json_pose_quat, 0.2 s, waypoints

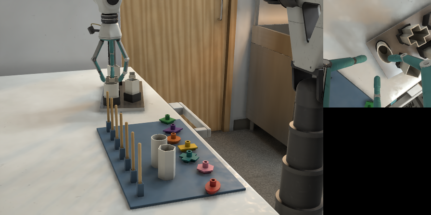R 537 -464 992, -1 -1 -100, -97 -23 1, 54, tips 0 -33 199, 29 17 199, -29 17 199. Base. Camera 903 1022 1425, -33 -88 -34, -94 35 0
{"arm": {"position": [0.537, -0.464, 0.992], "rotation": [0.006, 0.783, -0.622, 0.000], "gripper": 0.054, "thumb": [0.000, -0.033, 0.199], "index": [0.029, 0.017, 0.199], "middle": [-0.029, 0.017, 0.199]}, "base": [0.000, 0.000, 0.000]}

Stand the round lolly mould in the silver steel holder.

{"arm": {"position": [0.541, -0.390, 1.003], "rotation": [0.007, 0.783, -0.622, -0.002], "gripper": 0.055, "index": [0.029, 0.016, 0.200], "middle": [-0.028, 0.017, 0.199]}, "base": [0.000, -0.001, 0.000]}
